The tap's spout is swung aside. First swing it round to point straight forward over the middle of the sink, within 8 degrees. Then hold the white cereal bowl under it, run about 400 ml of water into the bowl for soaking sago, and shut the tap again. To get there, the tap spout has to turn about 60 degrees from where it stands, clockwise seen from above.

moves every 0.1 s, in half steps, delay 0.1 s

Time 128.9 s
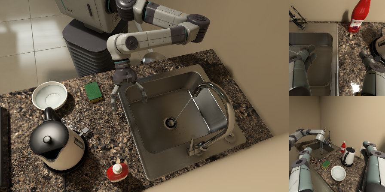C561 R379589390584507446447482417126t500425646i512574647m488574647e295647487 L508665330527569433407501464110t500566646i512439647m488440647e574631418

L604502478495468497500t500496500i500504500m500505500
L604504478496470499500t500496500i500504500m500505500
L602502478496470499500t500496499i500504500m500505500
L601502476495472497500t500496499i500505500m500505500
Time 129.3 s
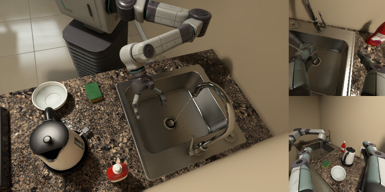C561 R379589390584507446447482417126t500425646i512574647m488574647e295647486 L530666325542567439417501444100t500561646i512443647m488445647e576629424

L602504470495472497500t500496500i500505500m500505500
L599508463496478499500t500496500i500505500m500505500e502504502
L599510457498484500500t500496500i500505500m500505500e500508498
L589510453498490500500t500496500i500505500m500505500
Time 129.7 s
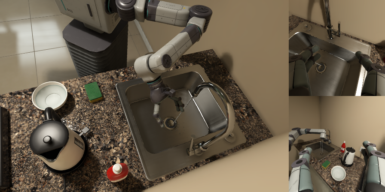C561 R379589390584507445447482417126t500425646i512574647m488574647e295647487 L551668318553565445428500431089t500556646i512449647m488451647e576629426

L577512452t500496500i500505500m500505500
L555508462t500495500i500505500m500505500
L538504475t500495500i500505500m500505500
L517500489t500495500i500505500m500505500
